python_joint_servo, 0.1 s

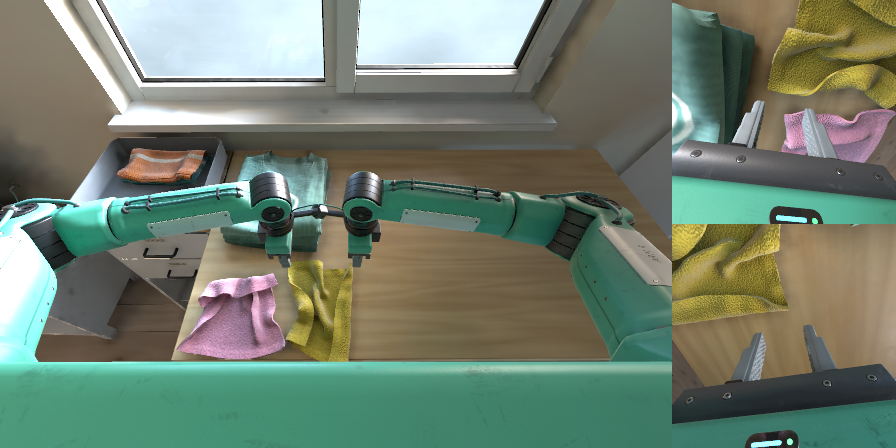R joints 62 27 -85 109 64 -91 -7, 472 -50 851, 0 0 -100, 100 -3 0, 45. L joints 62 37 -84 114 64 -89 -11, 471 120 853, 1 0 -100, -100 -4 -1, 45. Torso joints 675. Base. Head 0 54. Camera 128 0 1456, 58 0 -81, 0 -100 0
right.servo_j([1.083, 0.470, -1.484, 1.911, 1.110, -1.583, -0.119])
right.gripper.move(0.045)
left.servo_j([1.074, 0.645, -1.470, 1.998, 1.119, -1.549, -0.195])
left.gripper.move(0.045)
torso.move(0.675)
base.move(0.000, 0.000, 0.000)
head.move(0.000, 0.948)

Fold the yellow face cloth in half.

right.servo_j([1.084, 0.466, -1.490, 1.909, 1.111, -1.580, -0.146])
left.servo_j([1.074, 0.648, -1.475, 2.002, 1.113, -1.545, -0.217])
